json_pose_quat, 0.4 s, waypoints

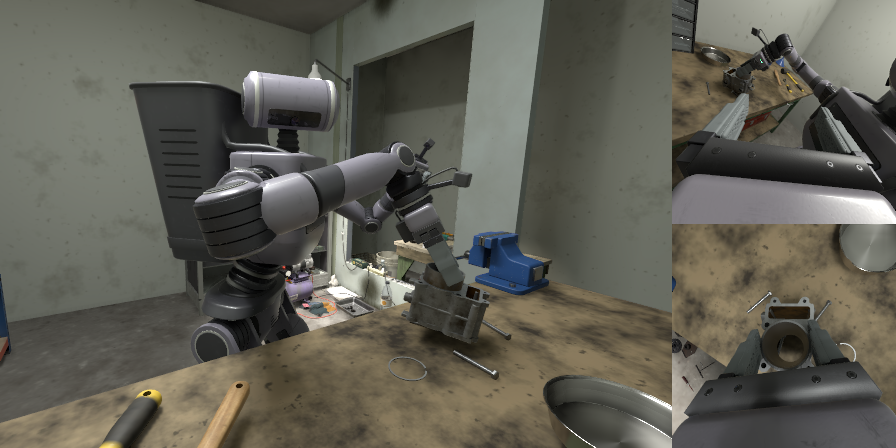R 463 -325 128, 53 -3 -85, -6 -100 0, 65. L 389 80 290, -18 -98 -11, -93 13 36, 94. Camera 361 -907 297, -17 97 -17, 98 18 3
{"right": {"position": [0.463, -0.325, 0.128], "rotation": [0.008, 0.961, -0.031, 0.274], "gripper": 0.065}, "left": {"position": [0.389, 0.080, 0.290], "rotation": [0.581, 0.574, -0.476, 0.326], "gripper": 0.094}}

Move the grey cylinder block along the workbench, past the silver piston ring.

{"right": {"position": [0.517, -0.214, 0.132], "rotation": [-0.023, 0.958, 0.077, 0.276], "gripper": 0.055}, "left": {"position": [0.433, 0.018, 0.229], "rotation": [0.452, 0.638, -0.452, 0.428]}}
